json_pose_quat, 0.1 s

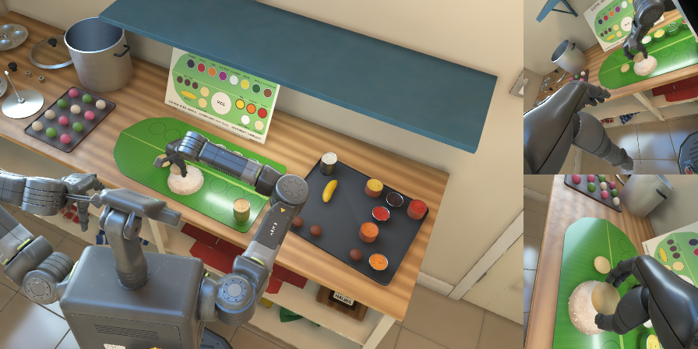R 534 36 111, 0 1 -100, 76 64 0, 52, tips 15 12 124, 23 79 125, 7 79 125, -10 42 59, -22 40 54. L 225 159 324, 0 0 -100, -100 0 0, 96, tips 15 12 123, 21 -106 124, 4 -106 125, -13 -107 122, -28 -104 102. Base. Camera -357 -304 1307, 60 5 -80, 11 -99 3
{"right": {"position": [0.534, 0.036, 0.111], "rotation": [0.001, -0.421, -0.907, -0.003], "gripper": 0.052, "thumb": [0.015, 0.012, 0.124], "index": [0.023, 0.079, 0.125], "middle": [0.007, 0.079, 0.125], "ring": [-0.010, 0.042, 0.059], "little": [-0.022, 0.040, 0.054]}, "left": {"position": [0.225, 0.159, 0.324], "rotation": [0.000, 0.708, -0.707, -0.001], "gripper": 0.096, "thumb": [0.015, 0.012, 0.123], "index": [0.021, -0.106, 0.124], "middle": [0.004, -0.106, 0.125], "ring": [-0.013, -0.107, 0.122], "little": [-0.028, -0.104, 0.102]}, "base": [0.000, 0.000, 0.000]}

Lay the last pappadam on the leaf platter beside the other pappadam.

{"right": {"position": [0.548, 0.090, 0.089], "rotation": [-0.002, -0.409, -0.912, -0.006], "gripper": 0.037, "thumb": [0.015, 0.019, 0.124], "index": [0.024, 0.076, 0.124], "middle": [0.007, 0.077, 0.124], "ring": [-0.010, 0.041, 0.059], "little": [-0.021, 0.040, 0.055]}, "left": {"rotation": [0.000, 0.707, -0.707, 0.000]}}
